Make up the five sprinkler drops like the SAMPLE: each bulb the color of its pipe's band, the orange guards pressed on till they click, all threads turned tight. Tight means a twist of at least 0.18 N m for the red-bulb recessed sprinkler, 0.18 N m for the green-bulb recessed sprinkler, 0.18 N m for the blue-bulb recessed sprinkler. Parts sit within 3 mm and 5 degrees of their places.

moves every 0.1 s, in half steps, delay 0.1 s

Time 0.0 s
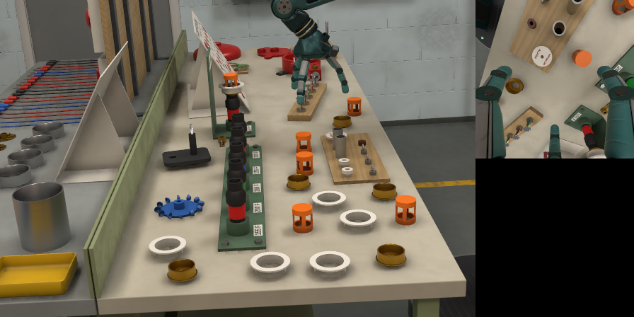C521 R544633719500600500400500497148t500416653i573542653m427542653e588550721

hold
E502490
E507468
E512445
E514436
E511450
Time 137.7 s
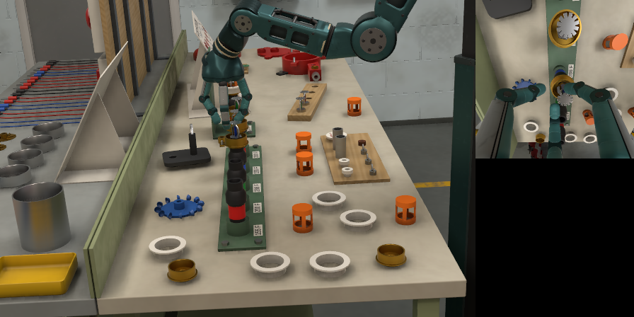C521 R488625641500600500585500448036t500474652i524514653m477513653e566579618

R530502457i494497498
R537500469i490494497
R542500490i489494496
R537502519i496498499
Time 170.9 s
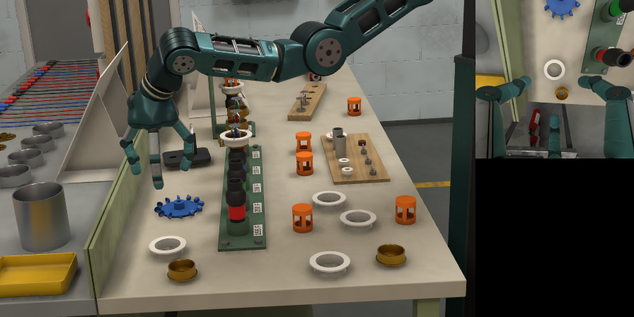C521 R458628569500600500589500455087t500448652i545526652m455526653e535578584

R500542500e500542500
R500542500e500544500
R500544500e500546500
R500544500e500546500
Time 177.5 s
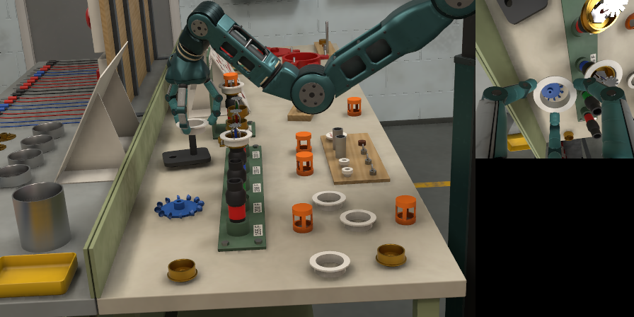C521 R470623645500600500571500430068t500458653i537522653m463521652e535604623

R534472601500518500500
R537474601500518500500
R543476601500518500500
R547480599501516499500
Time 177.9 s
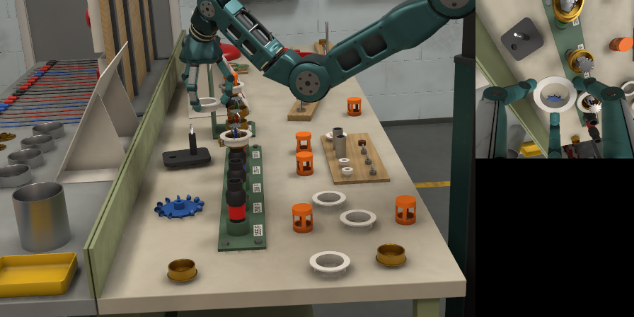C521 R478617667500600499561500421068t500458653i537522653m463521652e537601635

R551484595501516499500
R551486592501516501500i493495498m506496499
R550494581501516501500
R543502565501512499500
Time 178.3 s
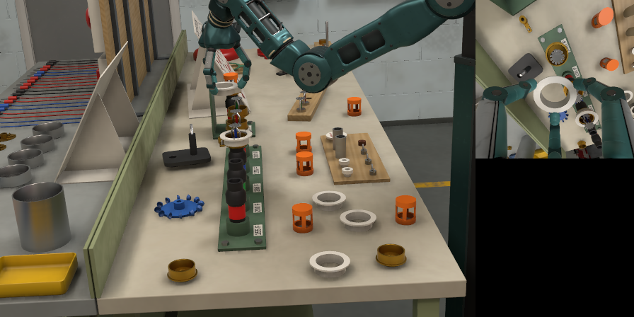C521 R489615686499600500552500414068t500458653i537521652m463521652e541600646

R530508542501508499500
R516510524
R507510510500502500500
R503508503
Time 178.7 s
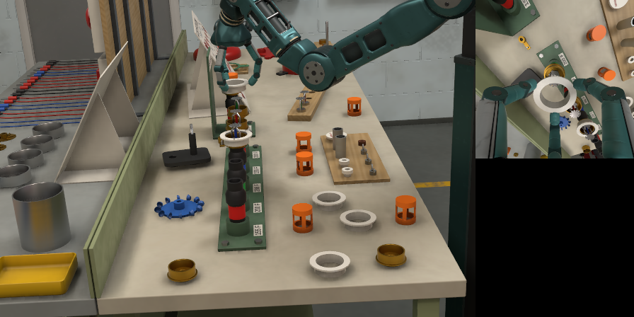C521 R493617692500600500549500413068t500458653i537521652m463521652e544601649

hold
hold
hold
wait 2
R503518506
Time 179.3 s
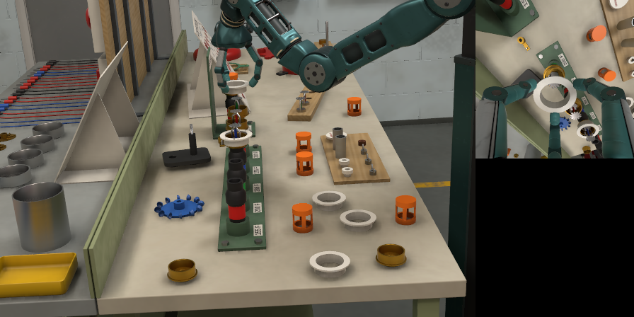C521 R493617692500600500548500412068t500458653i537521652m463521652e544602649

R505536510
R503548508
R502546504
R501538501
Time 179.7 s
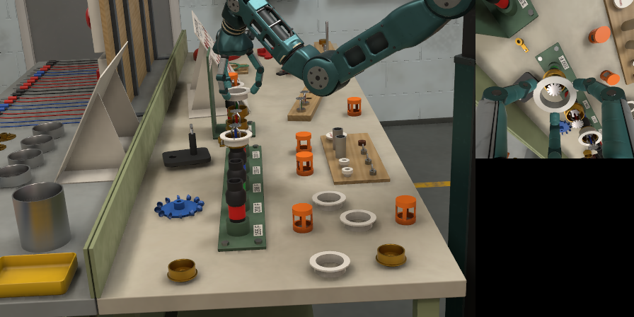C521 R494625694500600500548500412068t500458653i537521652m463521652e547606648

R501526501
R501518501t500506499i494496499m506496499
R500516500
R500516500
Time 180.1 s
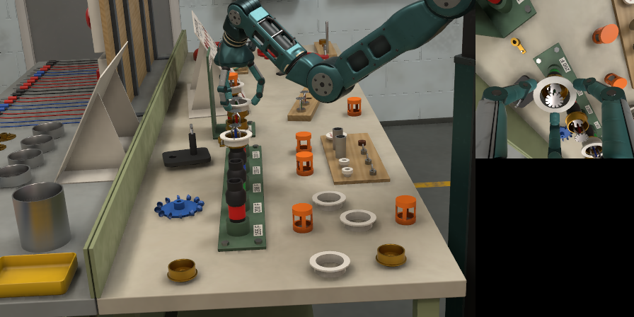C521 R494631694500600500548500412068t500458653i537521652m463521652e549608647

R500516500
hold
R500502500
hold
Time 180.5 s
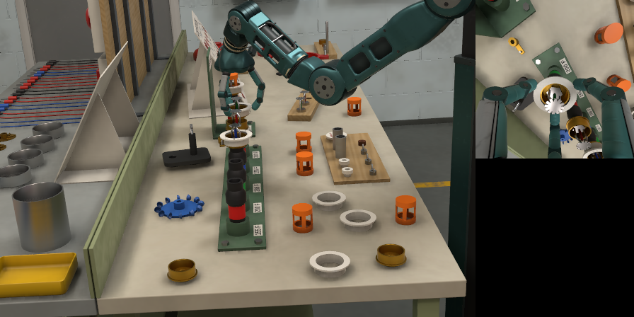C521 R494633694500600500548500412068t500459653i537521652m463522652e549609647

hold
Rt500503499i497498499m503498499
Rt500499500i499500500m500500501
Ri501500500m499500500
Rt500498500i501501500m499501500
Rt500498500i502501500m498501500
Rt500497500i503502500m497501500
Rt500494500i504503500m496502500
Rt500495500i503502500
Rt500497500
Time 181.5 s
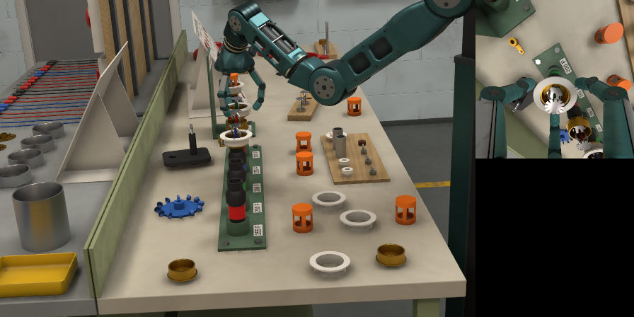C521 R494633694500600500548500412077t500454653i541523652m459524653e549609647

hold
R500492500
R500478500
R500462500
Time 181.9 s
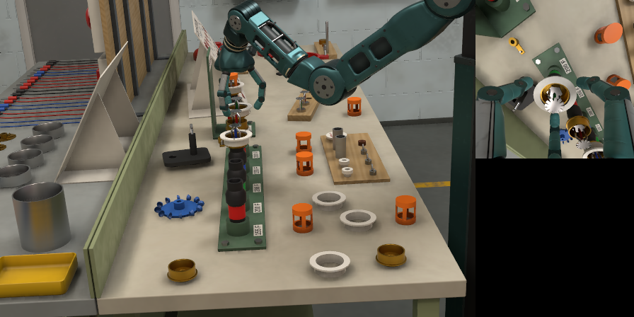C521 R494632694500600500548500412081t500451653i542524652m457525653e549609647

R501452499
R497450492500498500500
R489452476500496500500
R477462451500490500500
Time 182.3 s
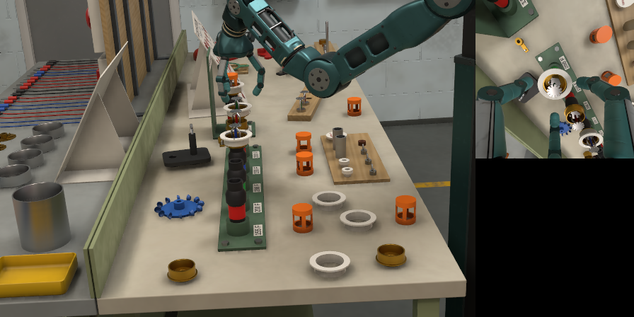C521 R493621692500600500549500413081t500451653i542524652m457525653e545604648

R465470423500484500500
R458482405500482500500
R456492395499480499500
R459500392499480499500
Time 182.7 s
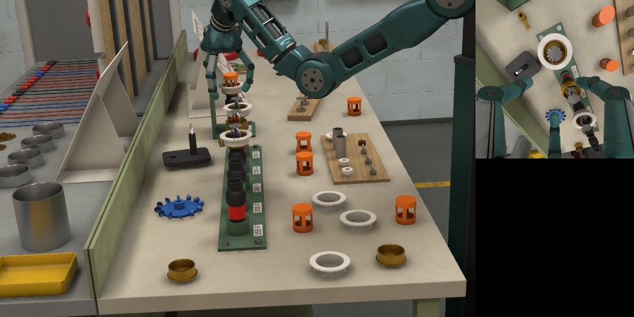C521 R485617673500600500560500420081t500451653i542524652m457525653e540603639

R462504395500480500500
R464508395500480500500
R467510395500480500500
R469512391499480501500
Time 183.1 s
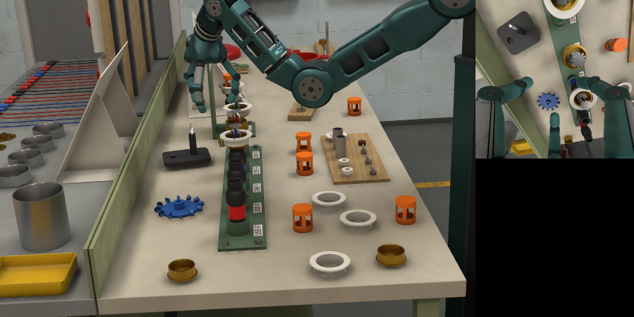C521 R477618651500600501571500430081t500451653i542524652m457525653e537605626

R471514390499480501500
R473516392499480499500
R476518392499480499500
R478518392500480500500
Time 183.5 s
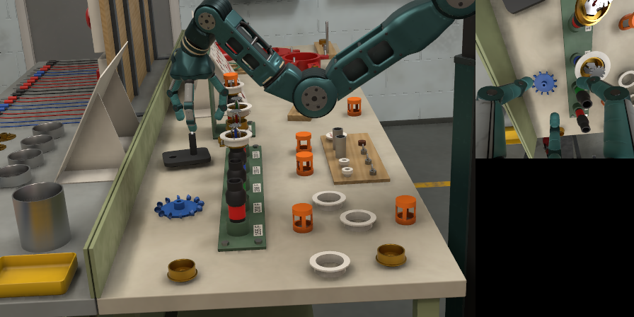C521 R472621631500600500580500440081t500451653i542524652m457525653e536606617

R481520392500482500500
R483520390499482501500
R484522392499480501500
R487524391499480501500
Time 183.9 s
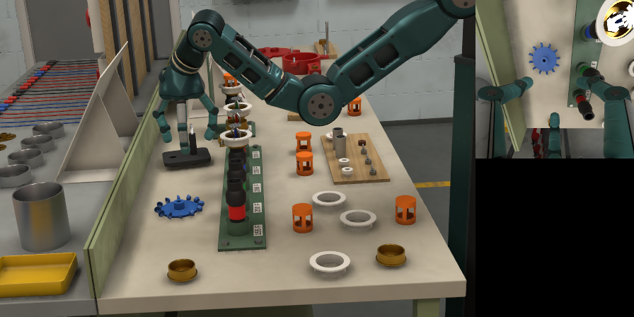C521 R467626605500600501588500453081t500451653i542524652m457525653e536606602

R490526391500482500500
R493526391500482500500
R495528391499480501500
R497532393499480501500
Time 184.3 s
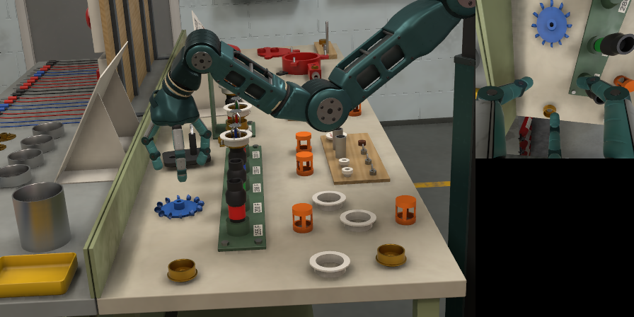C521 R465631584500600501593500464081t500451653i542524652m457525653e537606593

R498534394499482501500
R500536395499482501500
R503540395500482500500
R506546404500484500500
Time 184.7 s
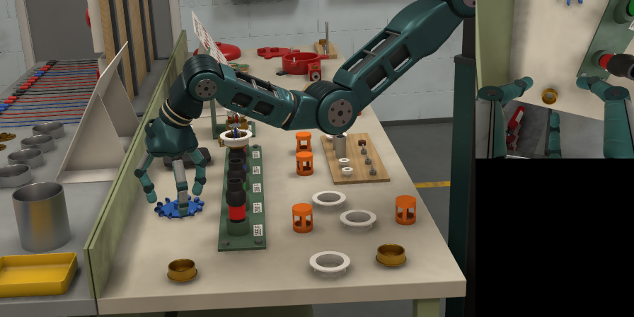C521 R465639562500600501597500478081t500451653i542524652m457525653e539604583

R506550415499486501500
R505546436499488501500
R502536463499492501500
R501524484
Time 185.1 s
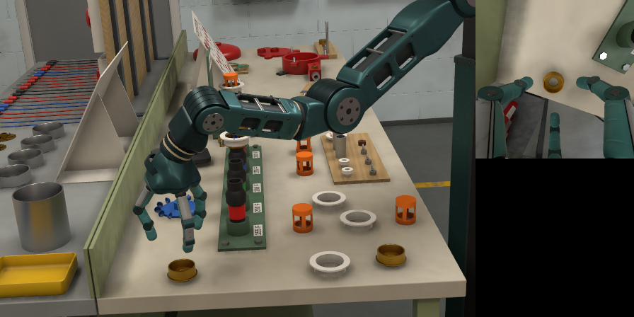C521 R466648546500600501599500487081t500451653i542524652m457525653e541601575

R501514496
R501508499
R500504500
hold
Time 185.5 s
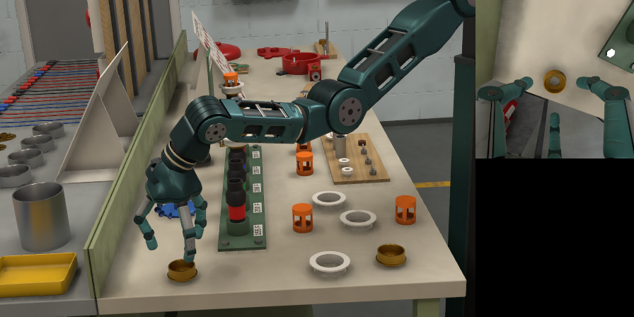C521 R466651544500600500599500488081t500451653i542524652m457525653e541601574

hold
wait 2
R499516501t500506500i495497500m505497500
R499532501t500511500i490494500m510494500
R499542501t500503500i496498500m504498500
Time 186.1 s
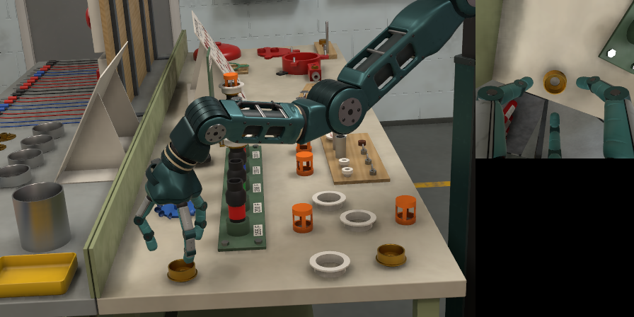C521 R466654545500600500599500488077t500454653i540523652m459524653e541601574

R500546500t500506499i492495499m508495499
R500540500t500504500i498499500m503498500
R500528500t500503500i498499500
R500514500t500506499i494497499m506496499
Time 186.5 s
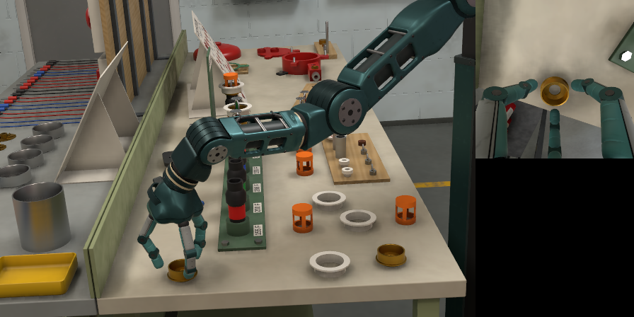C521 R466662545500600501599500488060t500461652i533519652m467519652e541601574

Rt500501500i499499500m502499500
Rt500505499i494497499m506497499
Rt500499501i502501501m498501501
Rt500502501i499499501m501499501
Rt500504501i497498501m504498501
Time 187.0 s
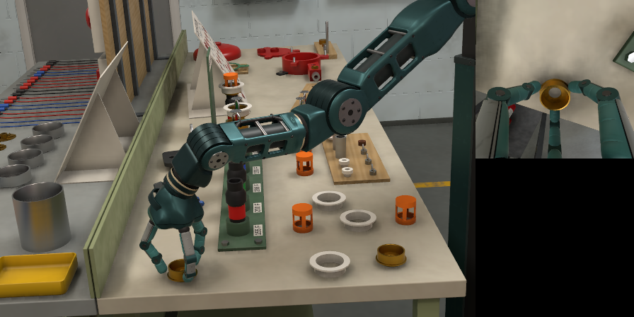C521 R466663545500600500599500488054t500464653i531518652m470517653e542601574

Rt500505500m505497500
Rt500506500i495497500m505497500
Rt500501499i499499499m502499499
Rt500507498i491495497m510494497
Rt500513495i484491493m517490492
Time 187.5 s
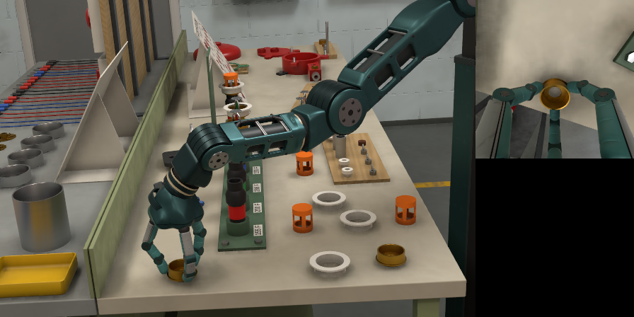C521 R466663545500600500599500488047t500468653i528516653m473516653e542601574

Rt500518493i478487490m523487489
hold
R500498500m521488490
R500494500t500516494
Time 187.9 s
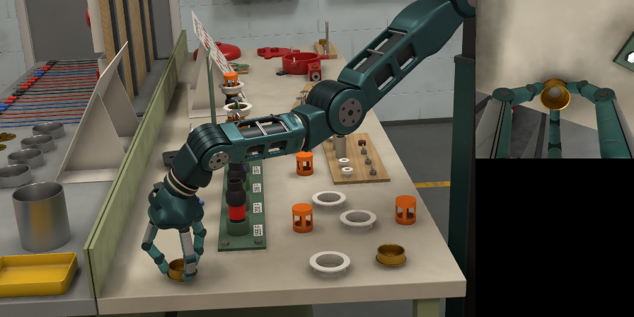C521 R466663545500600500599500488043t500470652i527515652m474515652e542601574

R500488500
R501482499
R508466494499498499500
R521450487499494499500
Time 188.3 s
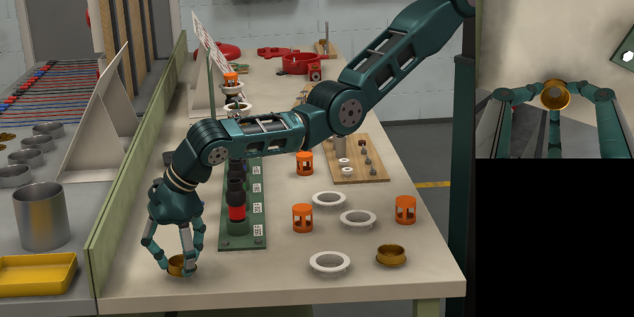C521 R467659544500600500599500488043t500470652i527515652m474515652e542602574

R544440473500488500500
R568438457500484500500
R582444448501482499500
R586452444501482499500
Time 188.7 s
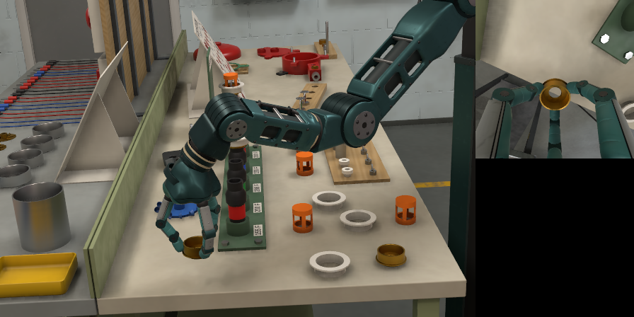C521 R479647536499600500600501499043t500470652i527515652m474515652e549609572

R589460444501480499500
R589464444501478499500
R592468441500478497500
R593470439500480497500
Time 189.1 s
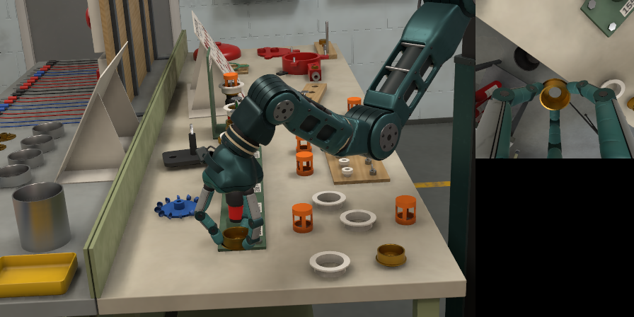C521 R495639526499600500599501512043t500470652i527515652m474515652e556612568

R593474439501480499500
R592476441500478500500
R593478442500478500500
R593480442500478497500
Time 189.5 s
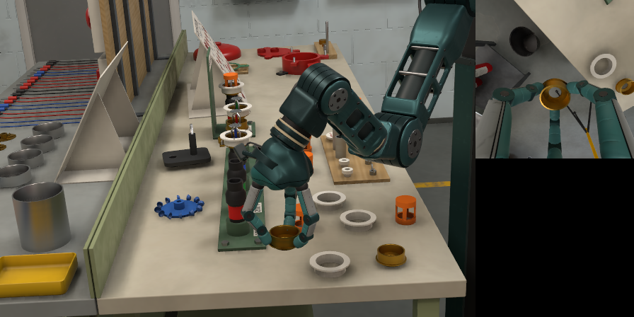C521 R518634512499600500596501529043t500470652i527515652m474515652e567615560

R594482441500478497500
R592484441501480499500
R579490448500482500500
R565496457499484499500
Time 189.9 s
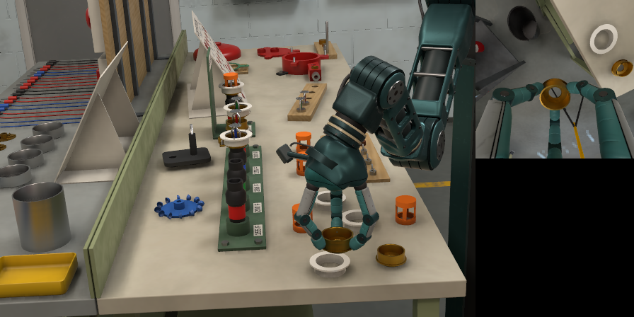C521 R537630500499600500590500543043t500470652i527515652m474515652e576614553

R543500472499490499500
R525502485500494500500
R511504494
R506504497
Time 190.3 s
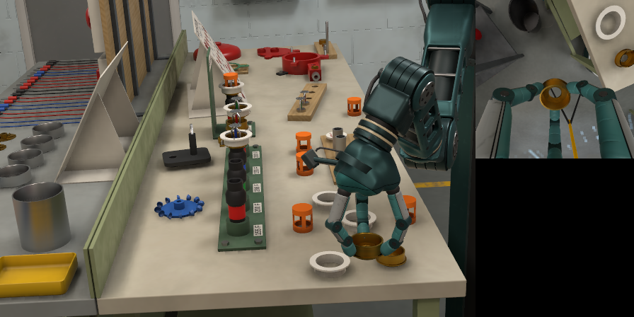C521 R543631496499600500588500548043t500470652i527515652m474515652e580614552

R501502499
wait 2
R500496500
R500484500i479489491m522489490e499484499
R500468500e499468501
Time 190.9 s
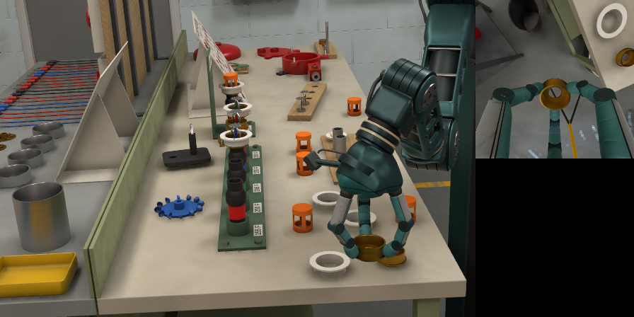C521 R544631495500600500588500548043t500470652i527515652m474515652e580613551

R500454500e499456499
R499448501i479489490m522489489e497452497
R499446501i479489490m522489489e497452497
R500454500i479489491m522489490e499454499
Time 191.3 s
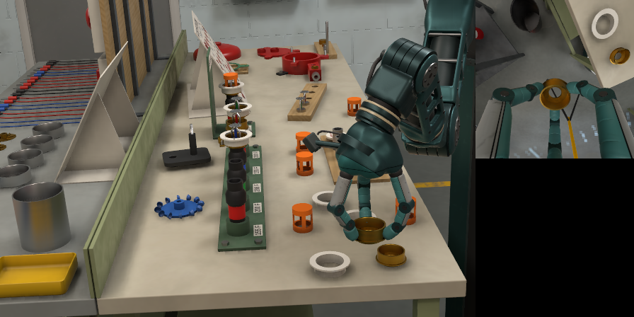C521 R543621495500600500588500548043t500470652i527515652m474515652e580603551

R500458500i479489491m522489490e500458500
R500460500i479489491m522489490e500458500
R500456500i479489491m522489490e500456500
R501458501i479489491m522489490e499458501
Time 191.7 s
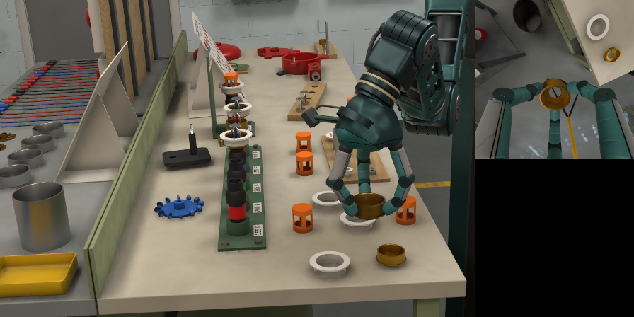C521 R543612495500600500588500548043t500470652i527515652m474515652e580594551

R501468501i479489491m522489490e502464504
R500484500i479489491m522489490e502478504
Ri479489491m522489490
Ri479489490m522489490
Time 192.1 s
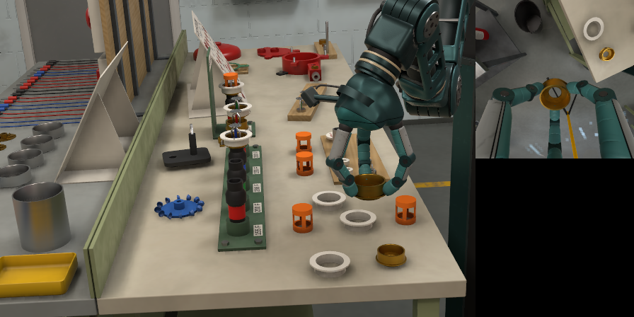C521 R543606495500600500588500548043t500470652i527515652m474515652e580589552

R500500500i479489490m522489490
Ri479489491m522489490
Ri479489491m522489490
Ri479489491m522489490 B496500500
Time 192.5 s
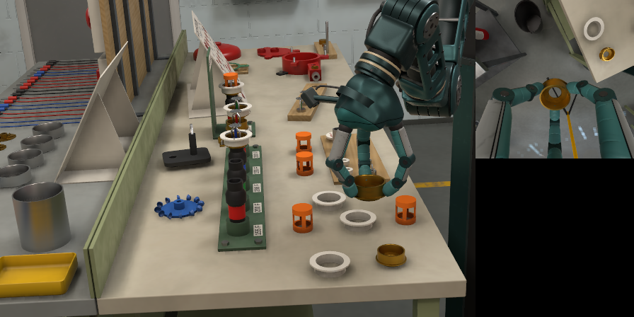C521 R543606495500600500588500548043t500470652i527515652m474515652e580589552

Ri479489491m522489490 B488500500
Ri479489491m522489490 B477500500
Ri479489491m522489490 B467500500
Ri479489491m522489490 B457500500
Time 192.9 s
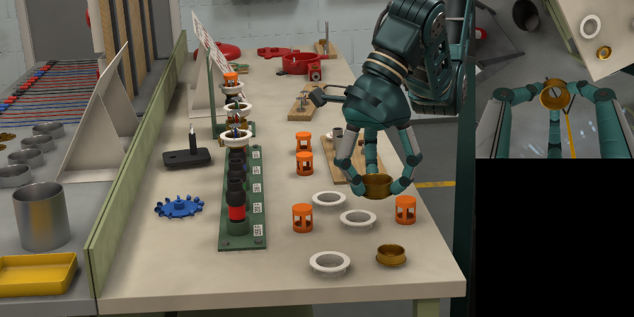C521 R550607500500600500588500548043t500470652i527515652m474515652e587589556

Ri479489491m522490490 B449500500
Ri479489490m522490490 B443500500
Ri479489490m522490490 B437500500
Ri479489491m522490490 B433500500
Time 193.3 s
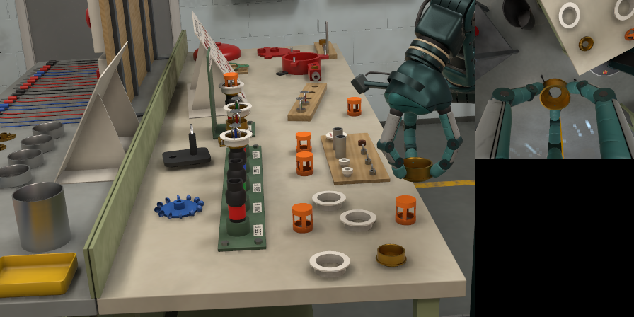C521 R569607514500600500588500548043t500470652i527515652m474515652e606589570

Ri479489491m522490490 B431500500
Ri479489491m522490490 B430500500
Ri479489491m522490490 B431500500
Ri479489490m522490490 B434500500
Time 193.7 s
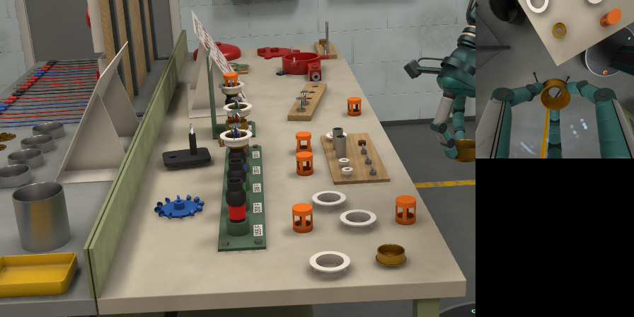C521 R591606529500600500588500548043t500470652i527515652m474515652e624589583

Ri479489490m522490490 B438500500
Ri479489491m522490490 B444500500
Ri479489491m522490490 B452500500
Ri479489491m522490490 B460500500
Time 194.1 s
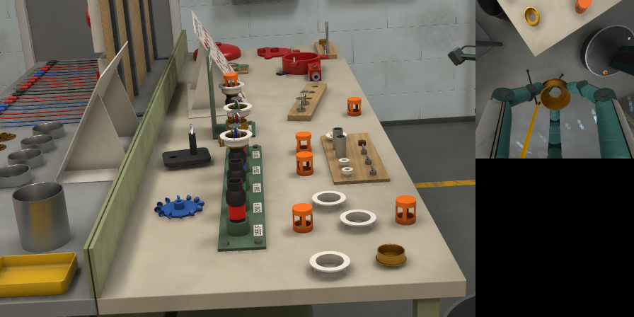C521 R614606545499600500588501548043t500470652i527515652m474515652e650589601

Ri479489490m522490490 B469500500
Ri478489490m522490490 B479500500
Ri479489491m522490490 B489500500
Ri479489491m522490490 B500500496
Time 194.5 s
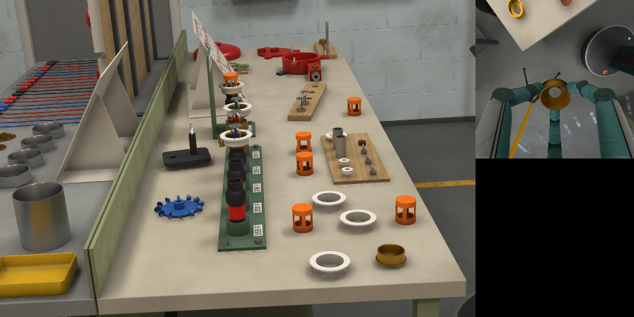C521 R622606551499600500588501548043t500470652i527515652m474515652e658589607

Ri479489490m522490490 B511500486
Ri478489490m522490490 B520500473
R493502499i478489490m522490490 B529499461
R492502501500500497500i478489491m522490490 B537498450
